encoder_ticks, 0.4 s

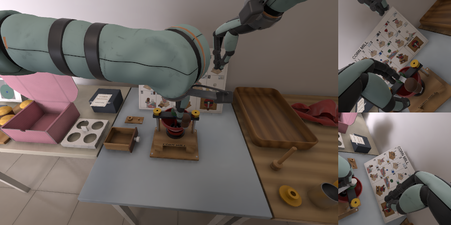R joints 149 68 -113 103 -85 63 -162, 520 -119 342, 0 0 -100, 91 42 0, 0, tips 11 35 104, 20 40 105, 5 42 105. L joints 120 42 -76 113 110 -106 127, 456 -24 244, 0 0 -100, -100 8 0, 40, tips 13 -13 104, 20 -66 106, 5 -65 106. Torso joints 194. Base. Camera 181 1 498, 73 1 -69, 1 -100 0
3745,2821,759,3223,1082,2765,204,0,11,35,104,20,40,105,5,42,105,3414,2526,1179,3331,3297,848,3494,40,13,-13,104,20,-66,106,5,-65,106,194,0,0,2048

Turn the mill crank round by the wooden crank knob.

3745,2821,759,3223,1082,2765,204,0,11,38,102,20,40,104,5,40,104,3422,2492,1174,3296,3294,849,3494,40,13,-13,105,20,-65,106,5,-65,105,194,0,0,2048
